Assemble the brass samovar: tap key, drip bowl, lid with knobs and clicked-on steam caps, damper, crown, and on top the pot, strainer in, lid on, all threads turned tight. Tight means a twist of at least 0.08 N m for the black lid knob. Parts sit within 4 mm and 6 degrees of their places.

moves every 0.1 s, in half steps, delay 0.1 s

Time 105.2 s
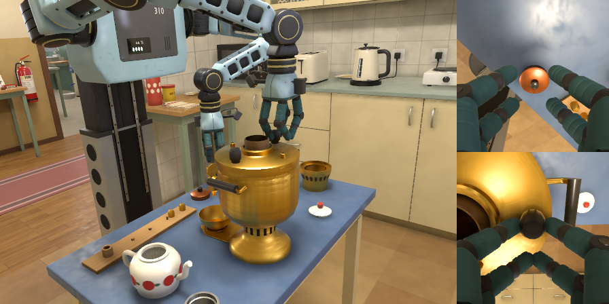C520 R525557428500600500569500572019t519482630i519518631m481506627r481494627e454476415 L483589491500600500518500402028t519522631i519478631m481478631r481522631e541503529

R496498500500510500500
hold
hold
hold
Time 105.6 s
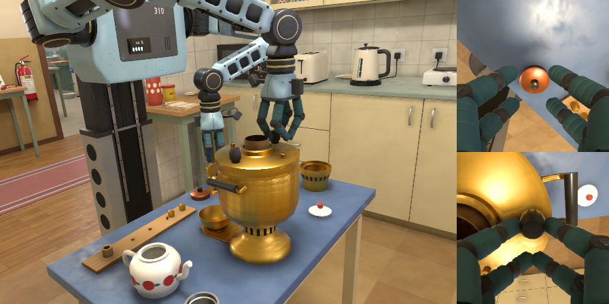C520 R525557428500600500574500567020t519482631i519518631m481507627r481493627e454475415 L483589491500600500518500402028t519522631i519478631m481478631r481522631e541503529

Rt500507498i500489496m500497498r500503498
Rt500499500i500499500m500501500r500501500
Rt500498500i500502500m500502500r500498500
Rt500496500i500504500m500504501r500496501
Rt500495500i500505500m500510502r500490502
Rt500495500i500505500m500512503r500488503
Rt500498500i500502500m500511503r500489503
Rm500508502r500492502
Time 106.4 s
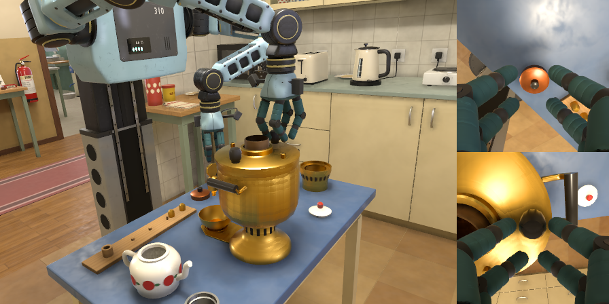C520 R525557428500600500574500567031t519476631i519523631m481515629r481486629e454475415 L483589491500600500518500402028t519522631i519478631m481478631r481522631e541503529

R499498502500484500500t500501500m500505501r500495501
R503498507500456500500
R504498512500424500500
R506500516500396500500r500498500
